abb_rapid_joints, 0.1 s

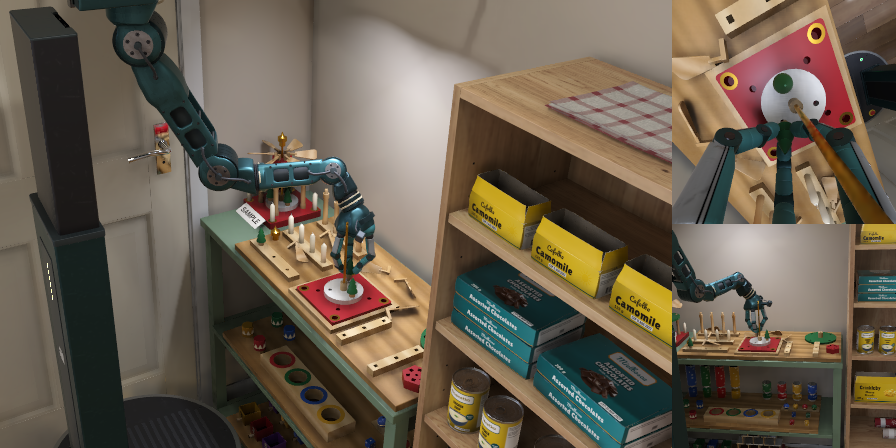R joints 23 21 74 -28 -64 -147, 482 -240 97, -11 -8 -99, -60 80 0, 14, tips 0 -15 152, 15 8 152, -13 7 152. Torso joints 792. Base. Camera -426 -1694 1193, 44 75 -50, 87 -49 4
MoveAbsJ [23.1,20.8,73.8,-27.5,-63.7,-147.1], vmax, fine, tool0;
g_MoveTo 14.3;
Set_thumb [0.0,-14.8,151.8];
Set_index [14.7,8.5,151.6];
Set_middle [-12.7,7.3,152.2];
Set_torso [791.6];
Set_base [0.0,0.0,0.0];

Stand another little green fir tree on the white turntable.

MoveAbsJ [23.0,20.9,73.5,-27.7,-63.6,-146.8], vmax, fine, tool0;
g_MoveTo 0.3;
Set_thumb [0.0,-9.7,149.6];
Set_index [7.6,3.4,147.8];
Set_middle [-6.2,4.0,149.0];
